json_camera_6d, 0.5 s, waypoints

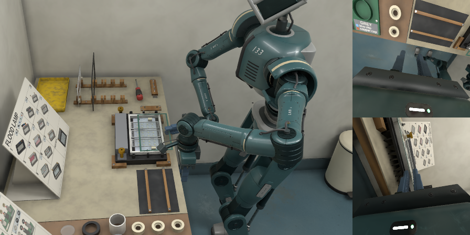R -37 56 1737, -93 19 -33, 5 -80 -59, 12. L 25 190 1346, -7 80 59, -12 -60 79, 32. Base. Camera 1124, 7 -80 -59
{"right": {"position": [-0.037, 0.056, 1.737], "rotation": [0.376, 0.564, -0.735, 0.048, -0.804, -0.592], "gripper": 0.012}, "left": {"position": [0.025, 0.190, 1.346], "rotation": [-0.990, 0.011, -0.138, -0.117, -0.595, 0.795], "gripper": 0.032}, "base": [0.000, 0.000, 0.000]}

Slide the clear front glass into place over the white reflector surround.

{"right": {"position": [-0.007, 0.052, 1.730], "rotation": [0.376, 0.564, -0.735, 0.048, -0.804, -0.592], "gripper": 0.012}, "left": {"position": [0.025, 0.190, 1.346], "rotation": [-0.990, 0.011, -0.138, -0.117, -0.595, 0.795], "gripper": 0.032}, "base": [0.000, 0.000, 0.000]}
